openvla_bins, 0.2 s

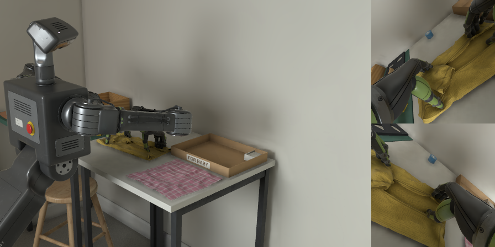R -149 107 2027, -3 90 44, 61 -33 72, 44, tips 15 28 124, 21 86 125, 4 86 125, -12 87 121, -28 89 109. L -305 69 2127, 7 95 30, -74 25 -62, 96, tips 9 10 123, 21 -105 124, 4 -107 125, -13 -106 122, -28 -104 102. Base. Camera 753, 2 -95 -31

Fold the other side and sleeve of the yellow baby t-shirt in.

128 126 128 128 128 128 124 128 128 128 128 128 128 128 128 128 128 128 128 128 128 128 128 127 127 128 128 128 255 128 128 128 128 128 128 128 128 128 128 128 128 128 128 128 128 128 128
